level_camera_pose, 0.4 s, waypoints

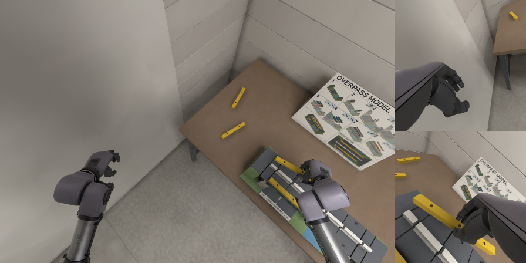R 440 766 115, -1 100 1, 51 0 86, 13, tips 15 33 124, 22 60 125, 5 60 125, -12 42 56, -28 40 51. L -331 727 134, 1 100 -1, 0 -1 -100, 32, tips 15 -23 124, 23 -70 125, 5 -70 125, -11 -40 66, -27 -37 59. Base. Head 0 69. Camera 935, 0 93 36, 100 0 0
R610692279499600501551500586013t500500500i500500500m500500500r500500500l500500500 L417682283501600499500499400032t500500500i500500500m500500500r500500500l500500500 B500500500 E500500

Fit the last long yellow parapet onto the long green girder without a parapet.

R619695272499600501569500573000t502520493i499490496m500489495l500499500 L417682284500600499500499400032t500501500l500499500 E499500
